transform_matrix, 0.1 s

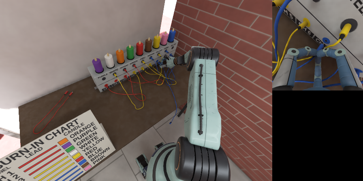R 618 -382 50, 73 28 -62, 38 -93 2, 0, tips 0 -9 134, 4 3 131, -8 6 134. Base. Head -28 54. Camera 38 176 710, 52 -28 -81, -47 -88 0
matrix: 0.570 0.375 0.731 0.618 0.250 -0.927 0.281 -0.382 0.783 0.022 -0.622 0.050; gripper: 0.000; thumb: 0.000 -0.009 0.134; index: 0.004 0.003 0.131; middle: -0.008 0.006 0.134
base: 0.000 0.000 0.000
head: -0.487 0.940

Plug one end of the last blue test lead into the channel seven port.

matrix: 0.571 0.376 0.730 0.618 0.250 -0.926 0.281 -0.382 0.782 0.022 -0.623 0.050; gripper: 0.003; thumb: 0.000 0.005 0.122; index: -0.010 -0.006 0.118; middle: 0.010 -0.006 0.117
